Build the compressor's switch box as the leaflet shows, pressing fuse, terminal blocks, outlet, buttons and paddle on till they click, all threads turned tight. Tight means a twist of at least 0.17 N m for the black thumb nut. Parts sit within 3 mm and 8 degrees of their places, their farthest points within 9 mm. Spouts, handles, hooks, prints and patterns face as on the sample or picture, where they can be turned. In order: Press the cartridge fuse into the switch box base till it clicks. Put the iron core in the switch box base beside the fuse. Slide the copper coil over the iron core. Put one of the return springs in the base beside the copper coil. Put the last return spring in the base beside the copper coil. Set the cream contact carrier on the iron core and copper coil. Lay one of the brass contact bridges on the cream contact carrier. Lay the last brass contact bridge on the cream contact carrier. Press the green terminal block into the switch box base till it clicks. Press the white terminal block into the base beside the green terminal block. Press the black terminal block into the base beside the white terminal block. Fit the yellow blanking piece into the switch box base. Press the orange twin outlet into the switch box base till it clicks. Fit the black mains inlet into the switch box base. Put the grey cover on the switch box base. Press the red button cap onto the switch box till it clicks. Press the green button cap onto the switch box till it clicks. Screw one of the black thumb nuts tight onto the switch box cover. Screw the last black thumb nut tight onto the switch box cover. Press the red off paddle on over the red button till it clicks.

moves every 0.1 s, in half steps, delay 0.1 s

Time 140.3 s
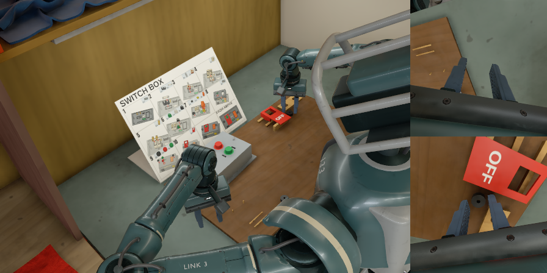C540 R551732549500600500404500529032e611660509 L479706409500600500404500472039e446656342

hold
R500500500
hold
R500498500500500500488
R500500500
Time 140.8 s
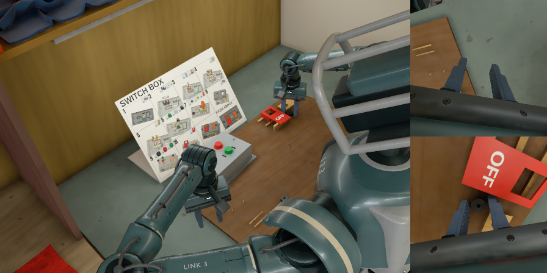C540 R551735549500600500404500529032e611661509 L479706409500600500404500472039e446656342

hold
hold
R500498500
R500480500500500500496
R500458500
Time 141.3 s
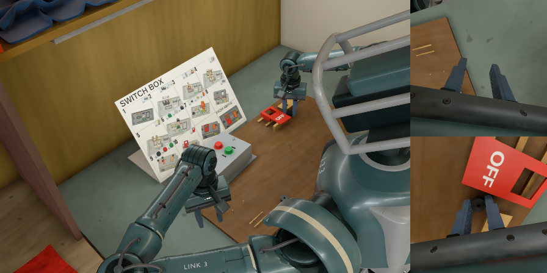C540 R551735549500600500404500529022e611661509 L479706409500600500404500472039e446656342

R494442494500496500500
R483436486500490500500
R464442471500478500500e486472500
R447450454499466499500e472474500
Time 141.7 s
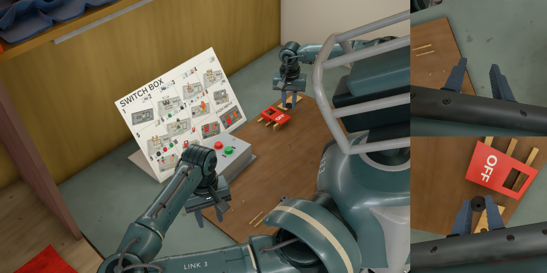C540 R549723548500600501403500525022e612657509 L479706409500600500404500472039e446656342

R437462444500462497500e460480500
R433472443500460500500e459484499
R434478444500458500500
R433482443500458500500
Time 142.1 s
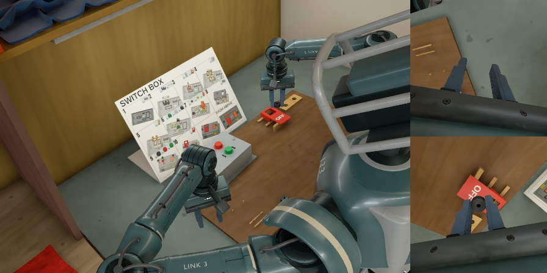C540 R536714537500600501400500497022e605652509 L479706409500600500404500472039e446656342

R431488441500458500500
R431490441499458501500
R431492441499458501500
R431496441500458500500
